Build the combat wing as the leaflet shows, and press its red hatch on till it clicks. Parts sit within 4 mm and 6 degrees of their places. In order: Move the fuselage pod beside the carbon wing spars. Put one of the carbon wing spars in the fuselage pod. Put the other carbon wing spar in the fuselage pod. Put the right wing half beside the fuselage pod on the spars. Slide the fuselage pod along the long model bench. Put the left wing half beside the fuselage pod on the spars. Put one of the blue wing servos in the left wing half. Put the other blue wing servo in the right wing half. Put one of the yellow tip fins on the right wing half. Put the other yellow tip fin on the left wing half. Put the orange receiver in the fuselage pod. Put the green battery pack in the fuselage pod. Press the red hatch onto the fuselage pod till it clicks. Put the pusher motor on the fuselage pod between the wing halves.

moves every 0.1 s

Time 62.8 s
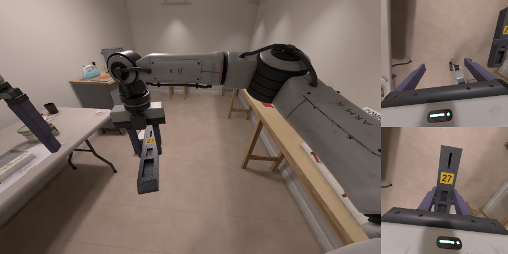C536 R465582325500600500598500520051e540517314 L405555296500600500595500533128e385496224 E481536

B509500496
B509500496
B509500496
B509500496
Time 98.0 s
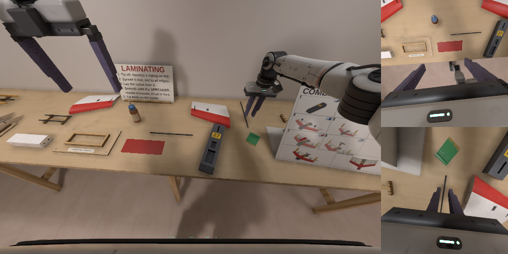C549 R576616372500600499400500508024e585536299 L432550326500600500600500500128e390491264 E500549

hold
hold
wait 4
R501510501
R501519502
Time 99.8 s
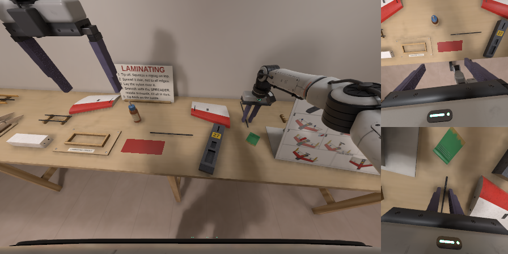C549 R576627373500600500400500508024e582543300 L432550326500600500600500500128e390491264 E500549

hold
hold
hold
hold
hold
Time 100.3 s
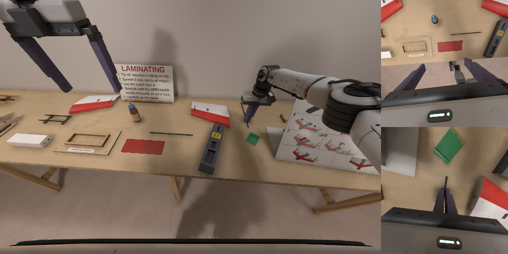C549 R576627373500600500400500508004e582543299 L432550326500600500600500500128e390491264 E500549

R499490500 L511506500500501500460
R499477498500498500500 L524513500500502500460
R497471490500492500500 L535518500501502500460
R493474479499485500500e529471488 L541521500501502500500e518496515
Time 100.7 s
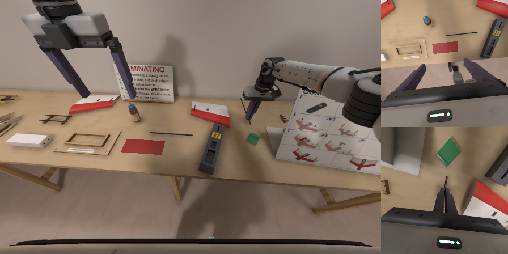C549 R575618369500600501400500499004e588537298 L444556326500600501600500497113e394491268 E500549

R489481470499479500500 L544523499501503500460e522495516
R487489465499475500500 L544524499501503499478e523498517
R486494462499473501500 L544524500501503499500e524500518
R486493462499472501500 L544523500501503499500e527501519
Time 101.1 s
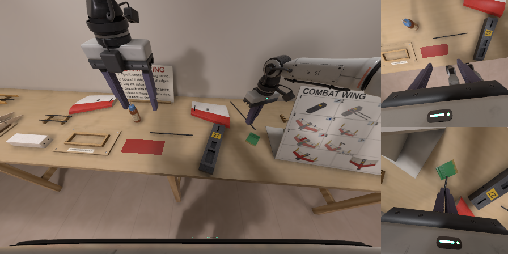C549 R569613354500600501407500462004e601527290 L463567326500600502600500493081e405489276 E500549

R486493463499472500500 L544523500501503500500e529502519
R486493463499473500500 L543523500502503500500e531503518
R486493463499473500500 L543523500502503499500e532505517
R487494463499473500500 L544523500501503499500e534507516
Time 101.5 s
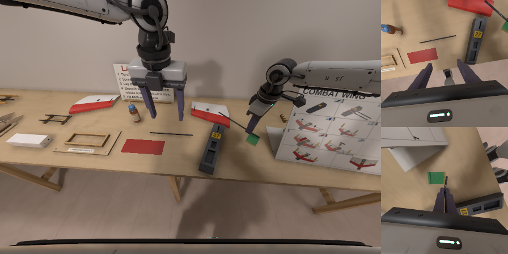C549 R564611340500600501427501432004e610523283 L480576326500600503599501489081e419491284 E500549

R486494463499473500500 L544523500501502499500e536509516
R487493464499473500500 L542523500501502499500e535510514
R487493463499473500500 L533518500501502499500
R487493465499474500500 L523512500501502500500
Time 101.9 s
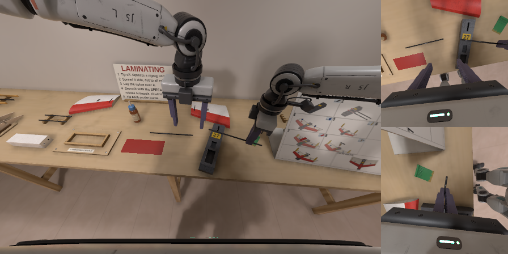C549 R558607322500600501466501406004e615521278 L499586326500600504599500485081e434495290 E500549

R489495472499479500500 L512506500
R492497481499486500500 L505503500
R496498490499493501500
R498499496499497501500
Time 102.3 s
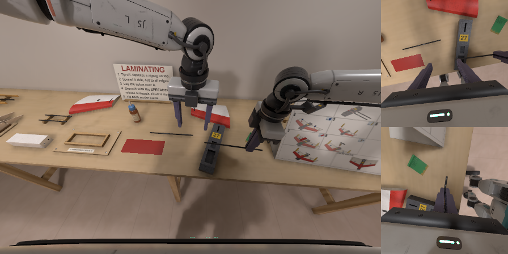C549 R555606315500600500484500401004e617521276 L501587326500600505599501484081e437496291 E500549

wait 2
R500500500
hold
B500500499
B504500489
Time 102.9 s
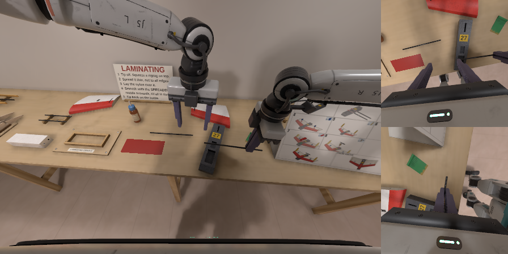C549 R555606314500600500484500401004e617521276 L501587326500600505599500484081e437496291 E500549

B510500472
R501501500 B516499456
R502501500500500500500 L502501501 B518499448
B518499449
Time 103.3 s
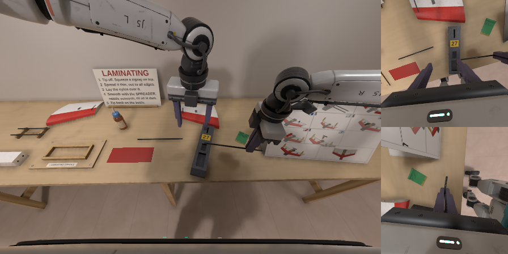C549 R555606314500600500484500401004e617521275 L501587326500600505599500484081e437496291 E500549

B514500460
B508500478
R499500500
R498499500 L498499499
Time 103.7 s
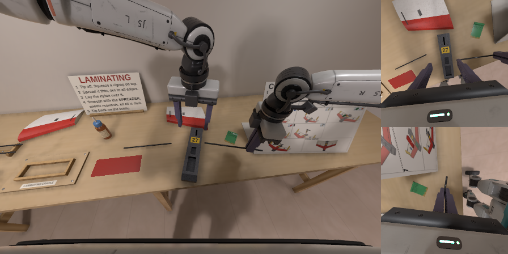C549 R555606314500600500484500401004e617521275 L501587326500600505599501485081e437496291 E500549

R499500500
hold
hold
hold
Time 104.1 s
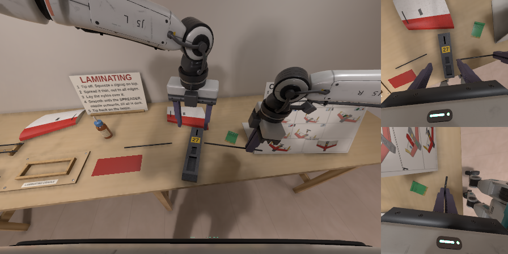C549 R555606314500600500484500401004e617521276 L501587326500600505599500484081e437496291 E500549

hold
R500511500 L500512500
R501523500 L501525500
R502533500 L502536500
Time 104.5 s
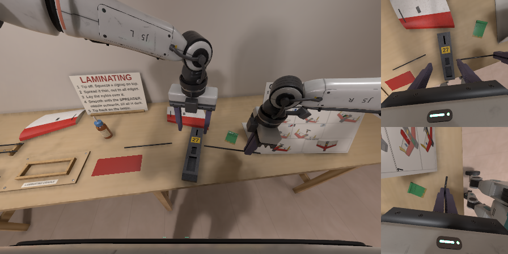C549 R555613314500600500484500401004e617523277 L501594326500600505599500485081e437498292 E500549

R502537500 L502540500
R502531500 L501535500e507514507
R501521500 L500524500
R501511500 L500512500
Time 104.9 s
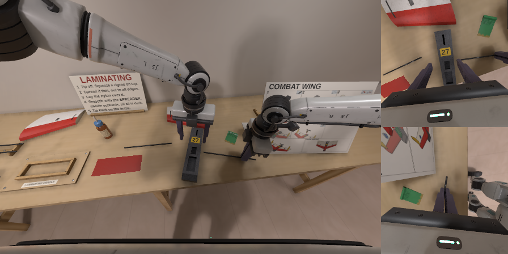C549 R556625314500600500484500401004e616529279 L502607326500600505599500485081e440505296 E500549

R500505499 L500505500
hold
R500500500
hold
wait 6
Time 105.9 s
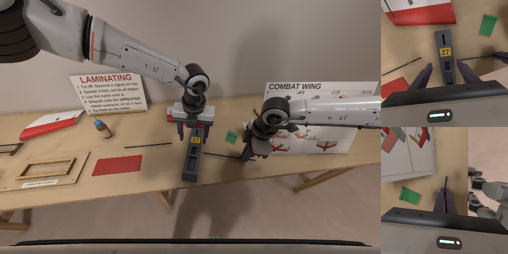C549 R556625314500600500484500401004e616530279 L502608326500600505599500484081e441505296 E500549

R499500500 L500506492504500499500
R497501501 L499512483509500498500
R497500500 L498517475513500498500
R498500500 L497520469515500498500e517481489
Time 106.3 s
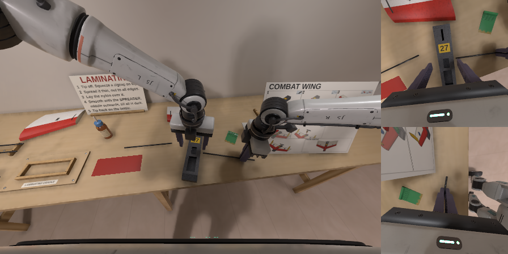C549 R555626314500600500484500401004e615530279 L501613319502599517599500485081e443500293 E500549

L496521466516500498500e518492494
L497521466516500497500e520505500
L497521467516500497500e524517506
L498518470515500497500e521532512
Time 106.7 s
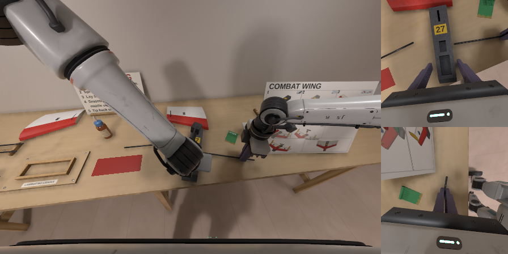C549 R555625314500600500484500401004e615530280 L499622304506591540599501484081e452501293 E500549

L501510482509500497500e509527511
L502503495
hold
L500500500500500500487
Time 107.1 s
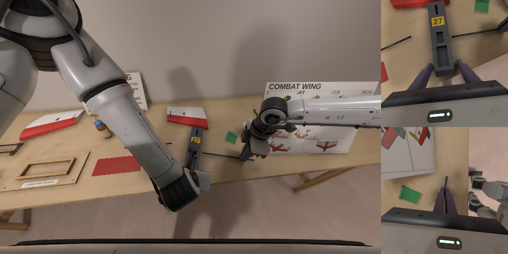C549 R555626314500600500484500401004e615530280 L500625300508588547599500484081e454508295 E500549

hold
hold
hold
hold
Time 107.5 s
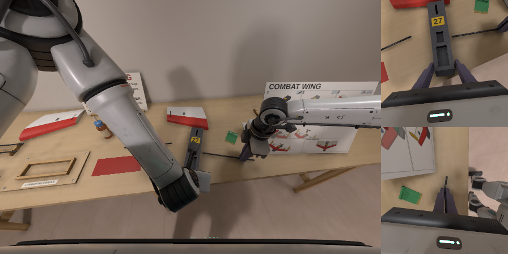C549 R555626314500600500484500401004e615530280 L500625300508588547599500484068e454508295 E500549

hold
L500500501500499500488
hold
L500500500500500500500
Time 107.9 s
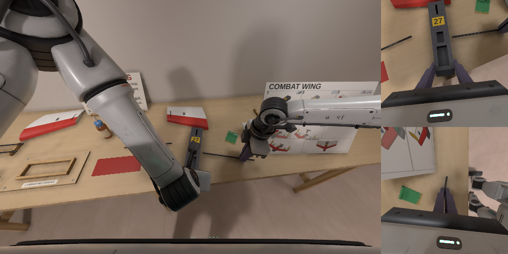C549 R555626314500600500484500401004e615530280 L500625300508588548599500485056e454508295 E500549

hold
L500500500500500500497
L500500500500500500490
hold
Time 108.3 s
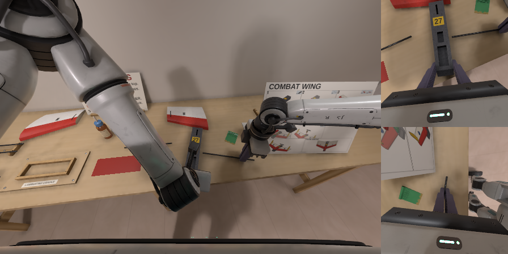C549 R555626314500600500484500401004e615530280 L500625300508588548599500484049e454508295 E500549

L500500500500500500505
hold
hold
Le497503502
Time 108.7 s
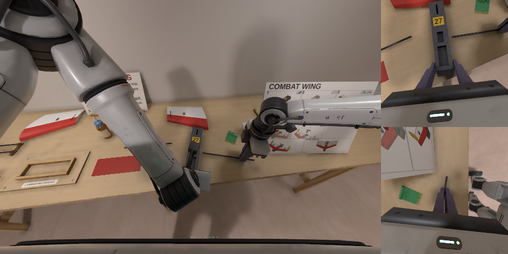C549 R555626314500600500484500401004e615530280 L500625300508588548599500484055e454508295 E500549

hold
Le496504502
hold
hold
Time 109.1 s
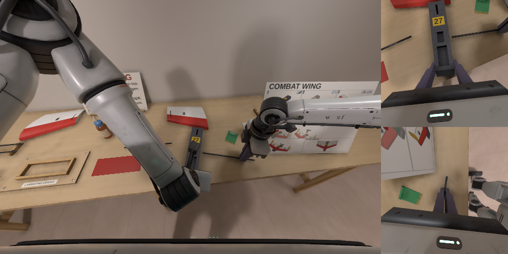C549 R555626314500600500484500401004e615530279 L500625300508588547599500484055e453510296 E500549

hold
R498500501
R497499501
R496499501
R496499501
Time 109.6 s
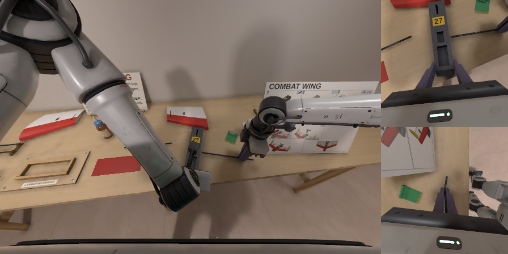C549 R554625315500600500484500401004e614530280 L500625300508588547599500484055e453509296 E500549

R497500501
hold
hold
hold
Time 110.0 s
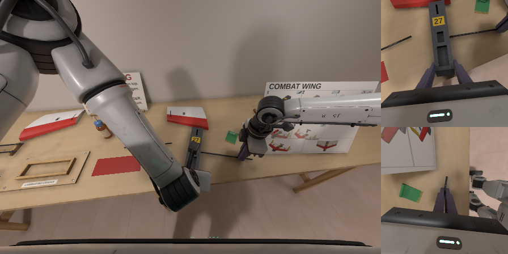C549 R553625315500600500484500401004e614530281 L500625300508588547599500484055e453509296 E500549

R495501502
R491501503
R492500502
R496499500
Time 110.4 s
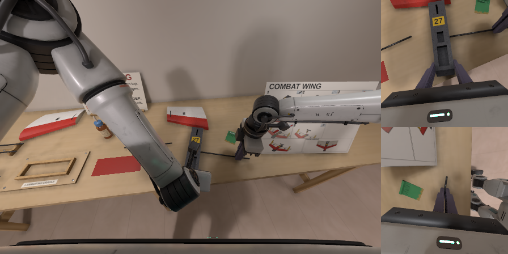C549 R550625316500600500484500401004e612530283 L500625300508588548599500484055e453509296 E500549

hold
hold
hold
R491500501
R481500503
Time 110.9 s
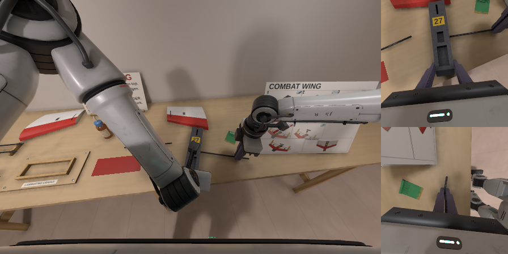C549 R548625316500600500484500401004e610530284 L500625300508588548599500484055e453509296 E500549

R472500504
R467500505
R465500506
R465500506e472500517
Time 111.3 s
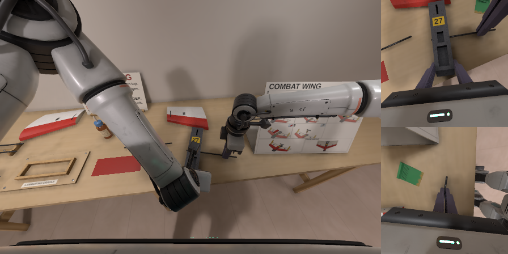C549 R535625318500600500484500401004e600531292 L500625300508588548599500484055e453509296 E500549

R465500506e470499516
R467500505
R474500504
R482500503
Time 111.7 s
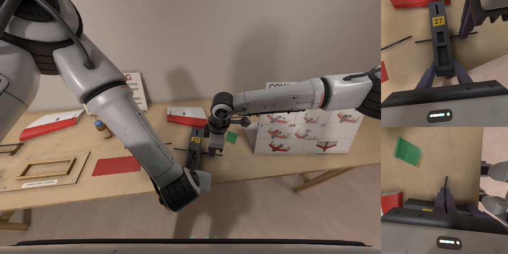C549 R521626320500600500484500401004e587531298 L500625300508588548599500484055e453510296 E500549

R490500502
R496500501
hold
R500500500
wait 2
R500500500500500500517 L500500500500500500519
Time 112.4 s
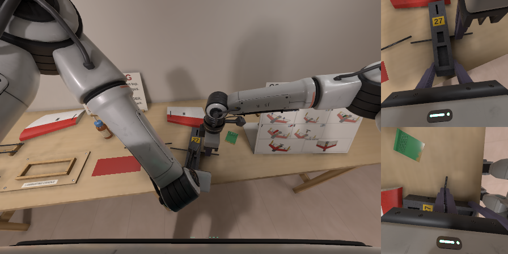C549 R518626321500600500484500401004e585532299 L500625300508588548599500484055e453510296 E500549

hold
hold
hold
hold
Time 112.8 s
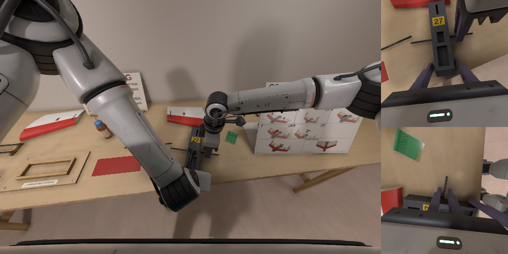C549 R518626321500600500484500401021e585532299 L500625300508588548599500484074e453510296 E500549

hold
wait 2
R500488500 L500486500
R500476500 L498473501499499500460
R500465500 L487473505498491498460
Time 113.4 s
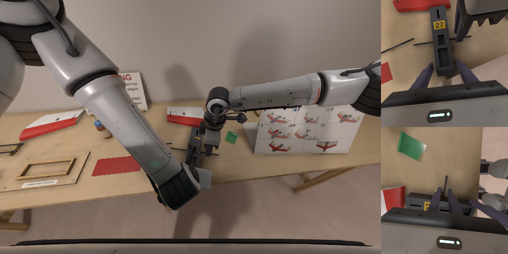C549 R518621321500600500484500401021e586529298 L499619300507588547599500485074e450505295 E500549

R500460500 L476481511496482496460
R500466501 L468491515494475495500
R500477501 L465499517493472494500
R500488500 L464502517494472494467
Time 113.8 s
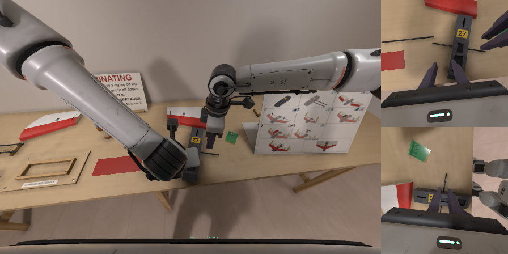C549 R518606321500600500484500401021e588522296 L487614306499591541598492520036e434502294 E500549

R500495500 L463502517494472494500e463501495
R500499500 L463501517493471494500e461503493
L465501516493471494500e455516495
L465502516494472494500e454521494
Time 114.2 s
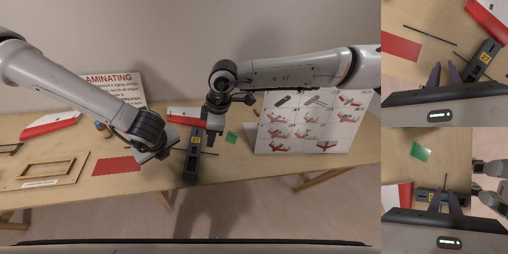C549 R518605321500600500484500401021e588522296 L473614312493595531582488555024e415505292 E500549

L464502516494472494500e455523490
L465501516494472494500e462520488
L465501516493472495500
L466500517493472494500e472516487
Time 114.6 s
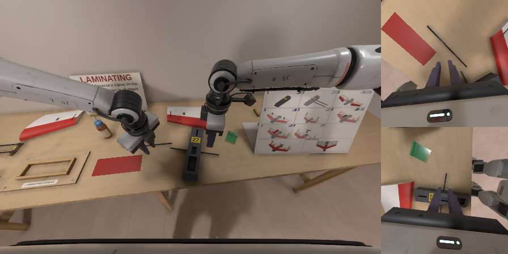C549 R518605321500600500484500401021e588522296 L455615320492598516545489589024e398513286 E500549

L467501517494472494500e473520487
L466501516494471494500
L468501516494472495500
L475500513495479496500
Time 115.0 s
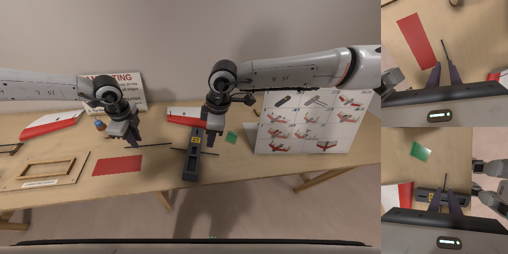C549 R518605321500600500484500401021e588522296 L440615327497600503503497600024e388520281 E500549

L483500509497486497500
L490500505499492499500
L496500502500496500500
L499500500500499500500
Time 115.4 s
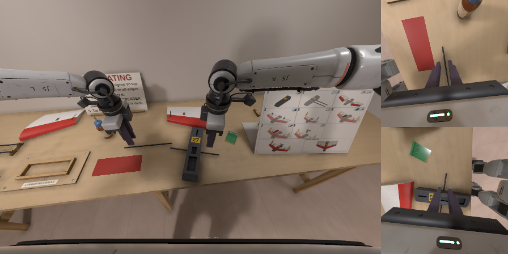C549 R518605321500600500484500401021e588522296 L435615330500600500488500599024e386521279 E500549

L500500500
hold
hold
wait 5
L500510500
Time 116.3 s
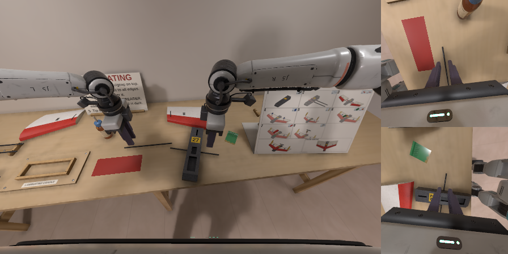C549 R518605321500600500484500401021e588522296 L435616330500600500488500599024e386521279 E500549

L500520500
L499524500500499500500
L500523500
L500518500
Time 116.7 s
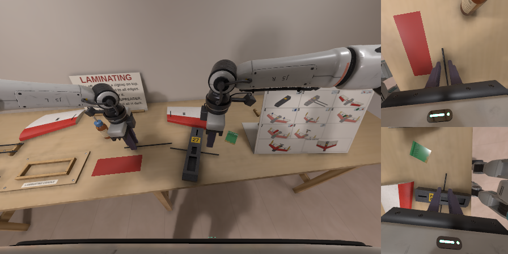C549 R518605321500600500484500401021e588522296 L435626329500600500487500599024e387526281 E500549

L500512500
L500506500
hold
L500501500500500500476
hold
